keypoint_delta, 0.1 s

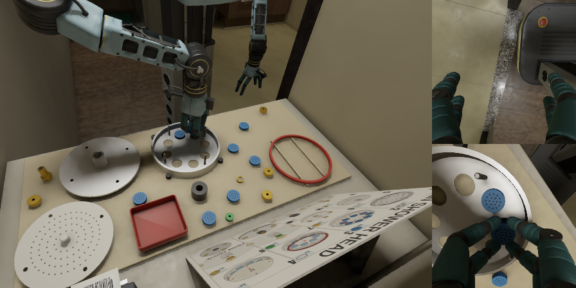R -24 511 539, 0 100 -1, 29 0 96, 6, tips 20 -11 130, 19 11 131, -19 9 129, -19 -12 130. L 232 718 1095, 0 100 0, -80 0 -59, 112, tips 19 66 131, 19 -66 131, -19 -66 131, -19 66 131. Base. Camera 1358, 6 73 68, 100 -8 0

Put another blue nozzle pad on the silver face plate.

R499508500502500506499500495t499505498i500490496m500494498r500509497 L500500500 B500500500
